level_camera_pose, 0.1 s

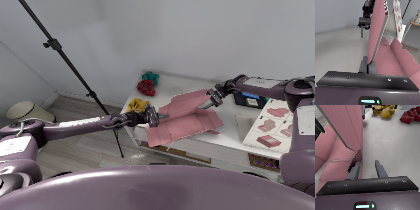R 283 574 399, -75 62 -24, -30 0 95, 44. L 56 549 315, 91 31 28, 30 0 -96, 3. Base. Head 0 54. Camera 611, 0 82 58, 100 0 0
R571644350425562476470500595044 L514637329591531528530500404003 B500500500 E500500

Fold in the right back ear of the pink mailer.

R564645344416547473470500595044 L514637329591531529530500405000
